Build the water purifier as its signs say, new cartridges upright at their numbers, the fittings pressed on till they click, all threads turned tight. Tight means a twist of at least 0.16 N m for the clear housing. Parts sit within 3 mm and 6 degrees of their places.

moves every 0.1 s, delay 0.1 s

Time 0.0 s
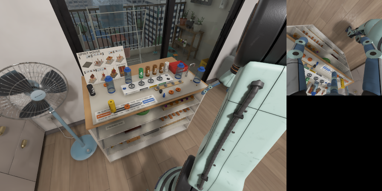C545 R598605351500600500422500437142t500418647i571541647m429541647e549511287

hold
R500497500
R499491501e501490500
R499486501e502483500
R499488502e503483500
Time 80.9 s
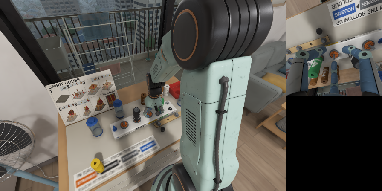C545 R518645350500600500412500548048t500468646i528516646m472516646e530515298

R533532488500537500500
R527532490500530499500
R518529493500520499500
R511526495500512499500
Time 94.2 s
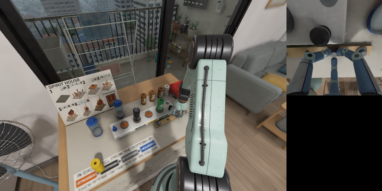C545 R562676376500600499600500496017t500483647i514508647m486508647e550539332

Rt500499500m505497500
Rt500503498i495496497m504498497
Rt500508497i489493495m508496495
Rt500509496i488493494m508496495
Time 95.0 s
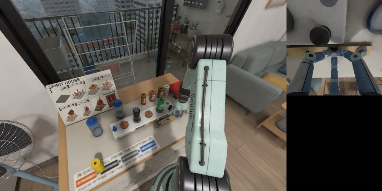C545 R562676376500600499600500496013t500484646i512508647m488507646e550539332

R500481500
R500470500
R500464500
R500462500
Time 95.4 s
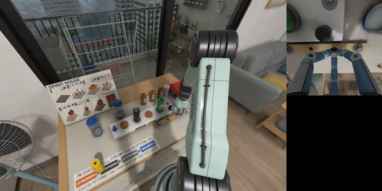C545 R562666376500600500600500496013t500484646i512508647m488507646e549532326

R500461500
R497461501i489492494
R490462503i490492494m507495496
R479465506t500509496i489491493m509494495
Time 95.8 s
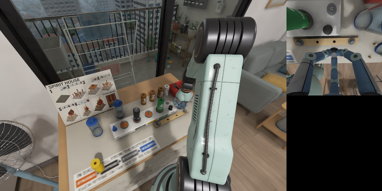C545 R561649376500600500600500496013t500484646i512507647m488507646e546524316

R468467509i488491493
R461473511t500510495m510494494
R456479512t500511495i487491492m511494494
R457487512i486490492m511493494
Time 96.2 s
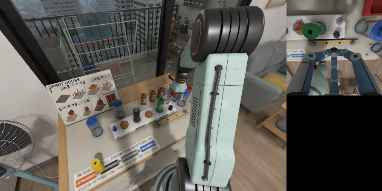C545 R547635380501600500600499495013t500484646i512507647m488507646e539520311

R463495510
R472501507
R481504505
R490506503
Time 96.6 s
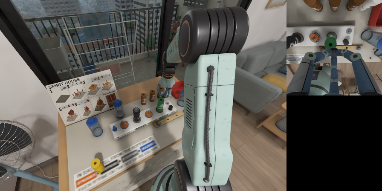C545 R532633383501600499600499495013t500484646i512507647m488506646e534522312

R496507501501500501500
R500505500
hold
R500501500
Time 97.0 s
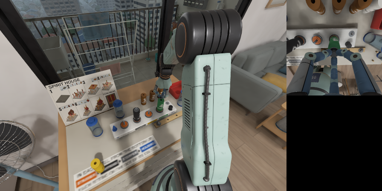C545 R530636383500600500600500495013t500484646i512507647m488506646e534522313

hold
hold
R501503499
R502507497
R501508498
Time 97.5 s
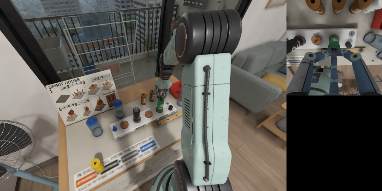C545 R530637383500600500600500495013t500484646i512507647m488506646e534523314

R500508500
R500507500
R500506500
Ri487489491
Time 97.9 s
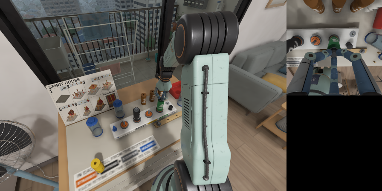C545 R531640383500600500600500495012t500484646i512507647m488506646e534524315

hold
hold
R500506500
R500511499
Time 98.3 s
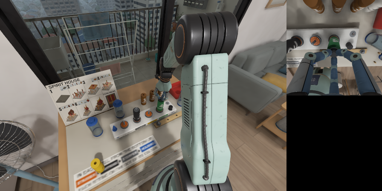C545 R531641383500600500600500495012t500484646i512507647m488506646e534524315

R500514499
R500515500
R500514500i486492492m512493493
hold
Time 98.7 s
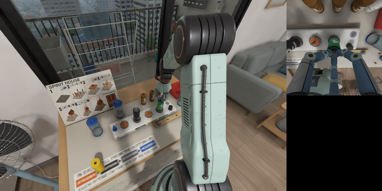C545 R531642384500600501600501496012t500485646i512507646m488506645e534524317

R500510500
R501505499
R501503499
R500501500
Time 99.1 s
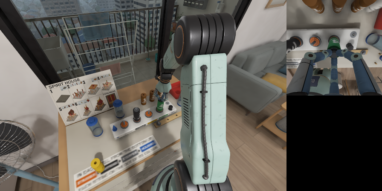C545 R531642383499600501600501496012t500485646i512507646m488507645e534524316

hold
hold
R500500500
hold
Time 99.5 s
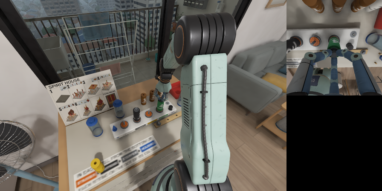C545 R531642383500600500600500495012t500485646i512507646m488507645e534524316

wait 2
Rt500509496i488492494m511494495
R500501500t500504499i495497498m505497498
R500502500t500499500i501500500m499500500
Rt500497500i502501500m498501500
Rt500495500i504502500m496502500
Rt500485500i514508500m487508500
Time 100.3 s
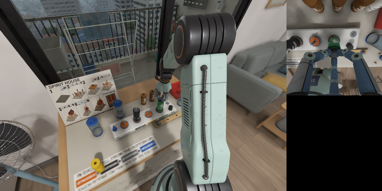C545 R531642383500600500600500495016t500482646i513508646m487507646e534524316

Rt500482500i522512500m479512500
Rt500487500i520511500m481511500
Ri509505500m491505500
Ri501500500m499501500
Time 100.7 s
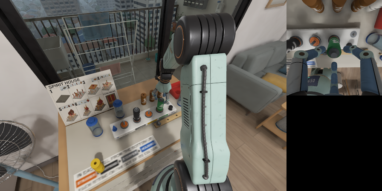C545 R531642383500600500600500495059t500465647i534520646m467519646e534524316

Rm502499501
Ri498499500
hold
R500499500
R500497500
R500491500
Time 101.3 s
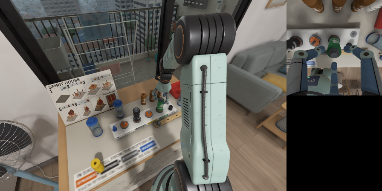C545 R531642383500600500600500495056t500464647i531518646m469518647e534524316

R501485500
R507483503500495500500
R515483507500488500500
R528486514500479500500
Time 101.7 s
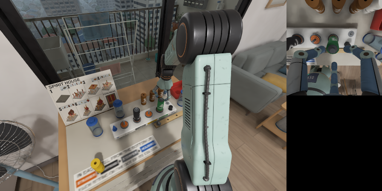C545 R534635384500600500600500504056t500464647i531518646m469518647e535522313

R539491519500470500500
R547496523500464499500
R551499525500460499500
R553502526500459499500
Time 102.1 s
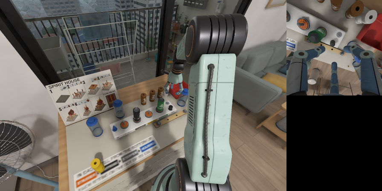C545 R553632394500600500585500553056t500464647i531518646m469518647e543527320

R554504526500458499500
R548505524500462499500
R540506520501468499500
R528506514501477500500
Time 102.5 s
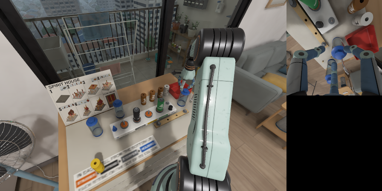C545 R574634405500600500543500590056t500464647i531518646m469518647e553536329

R518505508500485500500
R509504505500492499500
R503504502
hold
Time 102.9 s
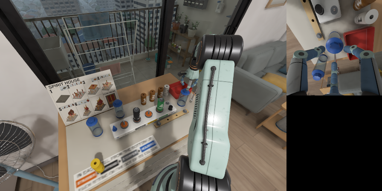C545 R579636408500600499530501595056t500464647i531518646m469518647e556539331

hold
hold
R499510500500493500500
R498519500500487500500
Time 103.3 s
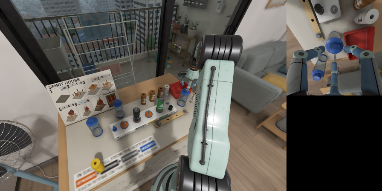C545 R579638408500600500526500597056t500464647i531518646m469518647e556540332

R499521500500490500500
R500516500
R500509499
hold
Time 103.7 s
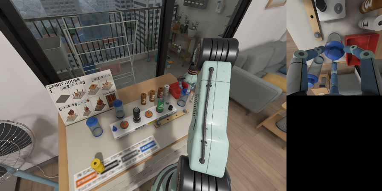C545 R578645408500600500517500598056t500464647i531518646m469518647e556542334

hold
hold
Rt500512500i491494500m511494500
hold
Rt500512500i490494500m510494500
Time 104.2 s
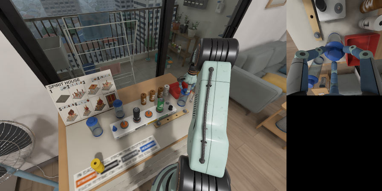C545 R578645408500600500517500598040t500473647i526515646m476514647e556542334

Rt500505500i496498500
Rt500504498i495498498m506497497
Rt500512495i485491493m516491492
Rt500519490i476486486m525485485
Rt500521490i474485485m526484484
